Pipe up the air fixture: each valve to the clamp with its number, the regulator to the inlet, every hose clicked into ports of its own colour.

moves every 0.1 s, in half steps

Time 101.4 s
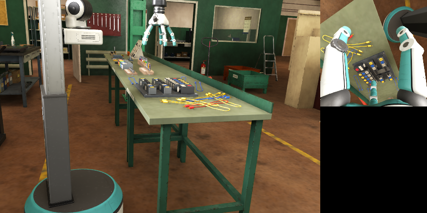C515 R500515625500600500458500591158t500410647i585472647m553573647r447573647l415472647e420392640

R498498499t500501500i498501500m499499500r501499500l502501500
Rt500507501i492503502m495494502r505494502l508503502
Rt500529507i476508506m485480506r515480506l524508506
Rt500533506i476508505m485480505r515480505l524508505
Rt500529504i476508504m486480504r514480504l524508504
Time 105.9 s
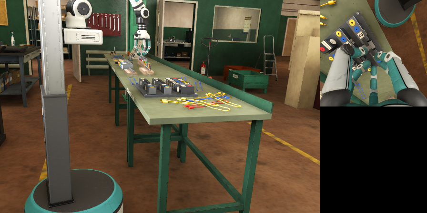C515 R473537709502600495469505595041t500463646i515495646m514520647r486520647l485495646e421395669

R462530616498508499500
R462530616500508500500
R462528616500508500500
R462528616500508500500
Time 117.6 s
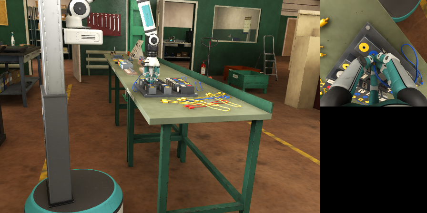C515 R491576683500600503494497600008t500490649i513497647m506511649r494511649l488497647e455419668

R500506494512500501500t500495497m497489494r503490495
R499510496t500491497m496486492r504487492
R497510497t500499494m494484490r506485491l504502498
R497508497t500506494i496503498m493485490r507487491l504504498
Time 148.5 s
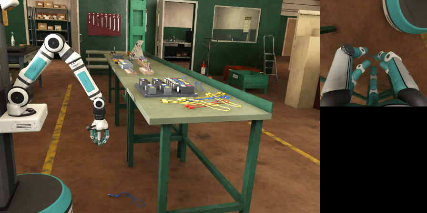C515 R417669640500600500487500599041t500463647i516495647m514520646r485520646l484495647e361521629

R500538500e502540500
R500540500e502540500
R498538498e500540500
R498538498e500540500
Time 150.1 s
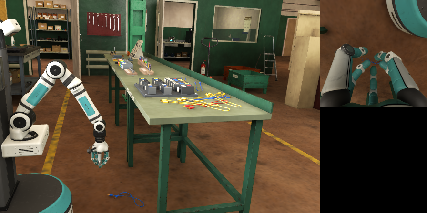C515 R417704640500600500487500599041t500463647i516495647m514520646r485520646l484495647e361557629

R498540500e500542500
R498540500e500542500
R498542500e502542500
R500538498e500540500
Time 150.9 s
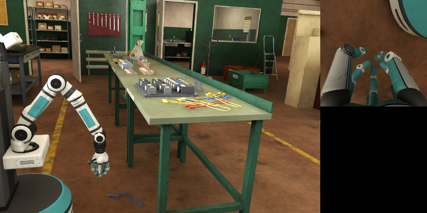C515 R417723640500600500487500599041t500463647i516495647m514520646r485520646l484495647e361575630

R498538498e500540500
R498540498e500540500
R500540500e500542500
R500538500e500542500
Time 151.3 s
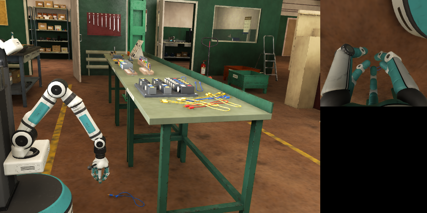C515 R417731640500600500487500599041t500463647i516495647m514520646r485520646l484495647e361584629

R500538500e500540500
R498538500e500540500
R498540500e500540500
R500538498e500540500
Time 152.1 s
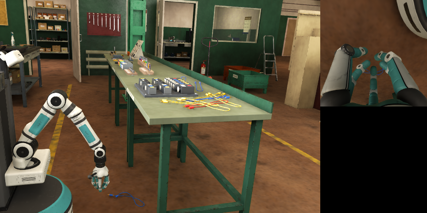C515 R417747640500600500487500599041t500463647i516495647m514520646r485520646l484495647e359600629

R500506500
hold
hold
hold
R502512518500508500500
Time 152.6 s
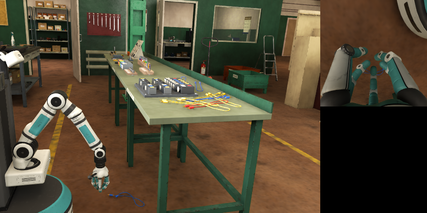C515 R417747640500600500487500599041t500463647i516495647m514520646r485520646l484495647e359601629

R505524541498516500500
R507538565498530500500
R509548583498544500500
R510552594498554500500
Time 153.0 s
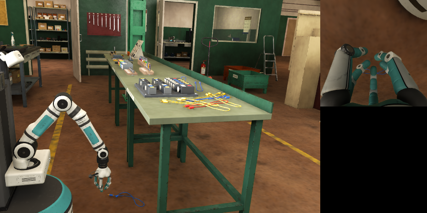C515 R419755653500600499509501600041t500463647i516495647m514520646r485520646l484495647e366607638

R512552594498562500500
R512550590498564500500
R511548584500564500500
R509546582500564500500
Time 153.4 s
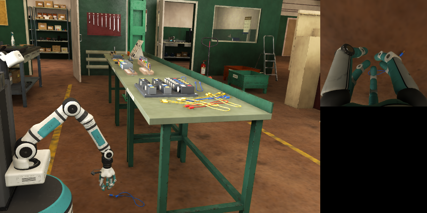C515 R421766673498600497553504585041t500463647i516495647m514520646r485520646l484495647e373618651

R509544582500564502500
R511546584500564502500
R511548584500566502500
R512550588500564502500
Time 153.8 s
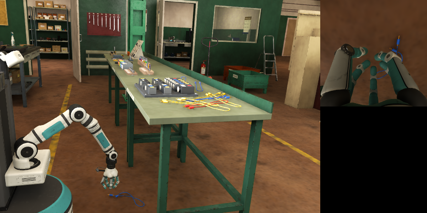C515 R423777691495600496587506550041t500463647i516495647m514520646r485520646l484495647e377631662

R512550592500562502500
R510550590500554502500
R511546582502544500500
R507534561502530500500
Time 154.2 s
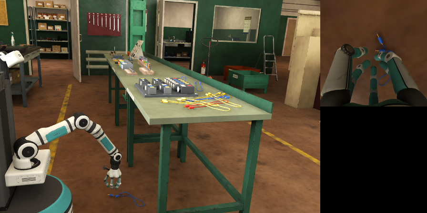C515 R426788711492600498599508511041t500463647i516495647m514520646r485520646l484495647e378648672

R506520539502516500500
R502508520
R501500506502502498500
hold
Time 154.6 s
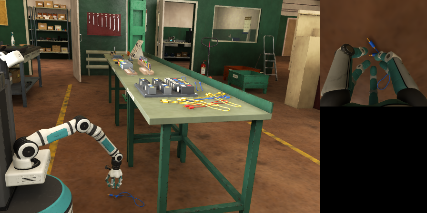C515 R426791716492600499600508504041t500463647i516495647m514520646r485520646l484495647e378652674

hold
hold
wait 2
R500496500
hold
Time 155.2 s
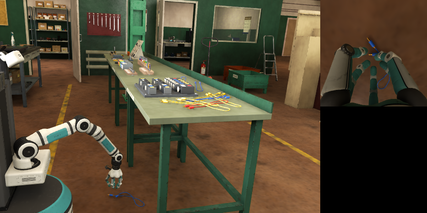C515 R427791716493600500600507504041t500463647i516495647m514520646r485520646l484495647e378652674

hold
R500498500
hold
Rr493510500
Rr491512501
Rr486519505
Rr486519504
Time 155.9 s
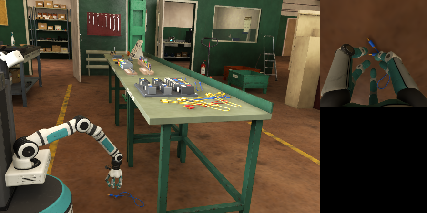C515 R427791716493600500600507504050t500463647i516495647m514520646r477531648l484495647e378652674

Rr486520502
Rr486520500
Rr486520498
Rr486520496
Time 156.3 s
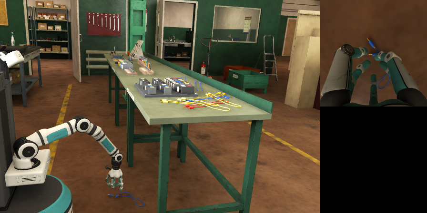C515 R427791716493600500600507504067t500463647i516495647m514520646r463551651l484495647e378652674

Rr486520494
Rr487518493
Rr490514494
Rr492510495
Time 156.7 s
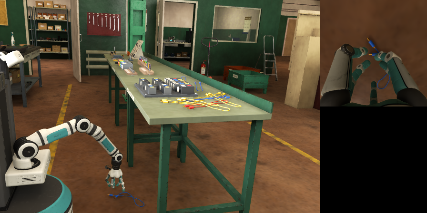C515 R427791716493600500600507504087t500463647i516495647m514520646r445576644l484495647e378652674

Rr495507496
R500502500r498503499
R496522502r498502499
R490546503
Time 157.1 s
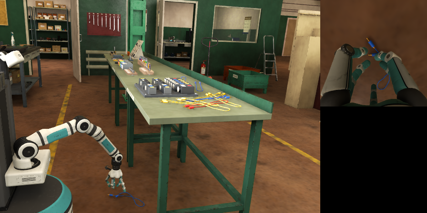C515 R427793716493600500600507504093t500463647i516495647m514520646r440582641l484495647e379654675

R483568504
R485574504500498500500
R490558503
R496536502
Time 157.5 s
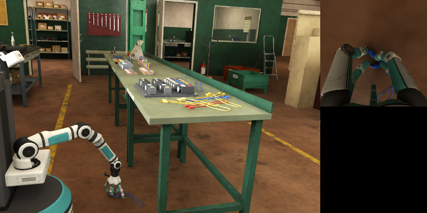C515 R424808717492600499600508504093t500463647i516495647m514520646r440583640l484495647e379666677

R498522502
R498518500
R500508500
Rt500502500
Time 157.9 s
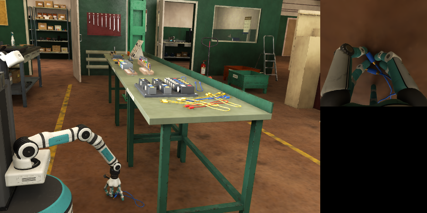C515 R423812718492600499600508504094t500462647i516495647m514519646r440583640l484495647e380669677

R500502498t500503499
Rt500504499m500501501
Rt500505499m500502502
Rt500503500
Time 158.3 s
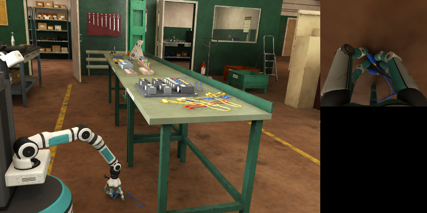C515 R424812718492600499600508504091t500465646i516495647m514518646r440583640l484495647e380669677

Rt500500501m500504502
Rt500497501m500505502
Rt500495501i497501500m500506502l503501500
Rt500493501i496501500m500507502l504501500
Rt500493501i496501499m500507501l504501499
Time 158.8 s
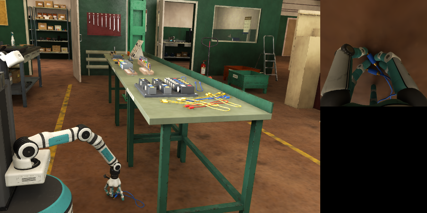C515 R424811718492600500600508505093t500462647i514496647m514518647r440583640l486495647e380669677

Rt500495500i495501498m499507501l505502498
Rt500500499i494501497l506502497
Rt500504499m499507501
Rt500505500m500508503
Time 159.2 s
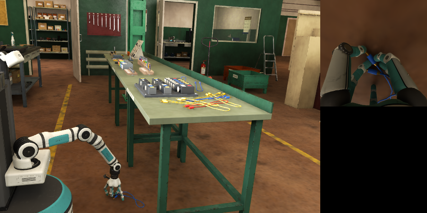C515 R423812718492600500600508505096t500459647i513497647m514519646r440583640l487497647e379669678

Rt500506500
Rt500507500m500505502l505500498
Rt500508499
hold
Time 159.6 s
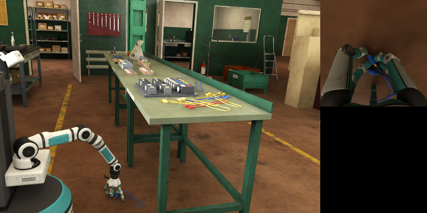C515 R423812718492600500600508505092t500464647i513497646m513520646r440583640l488497646e379669678

Rt500498499m501500501
Rt500496499m502499501
R500500498t500494499m503499502
R498486498500500496500t500495499m504499502
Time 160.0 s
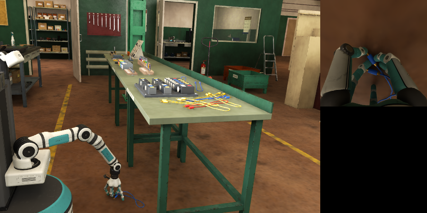C515 R424812718492600499600508504093t500462646i513497646m514519646r440583640l488497647e380669677

R498470498501500490500t500498500m504501503
R500460502501500490500t500502501m501501501
R498462500499500492500m498501499
R498476500t500503501
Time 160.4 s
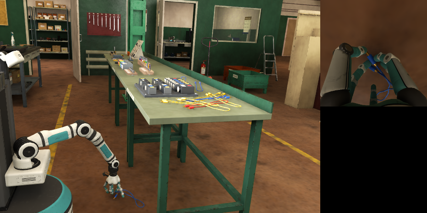C515 R423805717499600500600501505096t500461647i513497646m517520648r440583640l488497647e378660678

hold
hold
hold
hold
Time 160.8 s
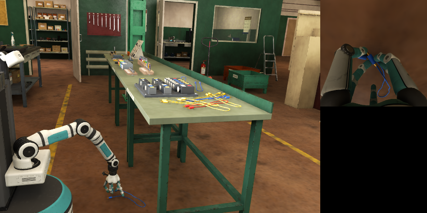C515 R423804717499600499600501504094t500462647i513497646m515520647r440583640l488497647e378659678

Rt500501499m499500499r505493504
Rt500502499r508489506
Rt500503498r512484508
Rr512484507
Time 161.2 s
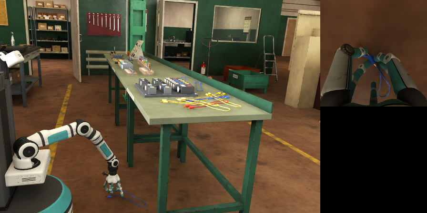C515 R423804717499600499600501504085t500464646i513497646m514520646r446573645l488497647e378660678

R500498500500500498500t500501500r512484506
Rt500499501r512483505
Rr512483503
Rr512483502
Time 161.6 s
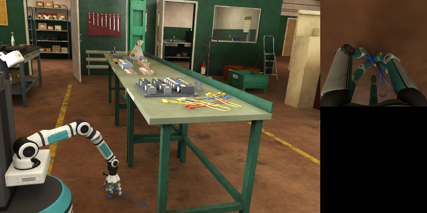C515 R423804718500600499600500504071t500464646i513497646m514520646r459556652l488496647e377659678

Rr513483500
hold
hold
Rt500499500r507491497
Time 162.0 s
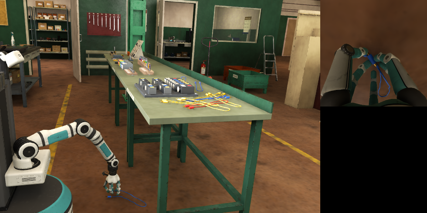C515 R423804718500600499600500504056t500464646i513497646m514520646r472539652l488496647e377659678

Rr512484496
Rr512484495
hold
hold
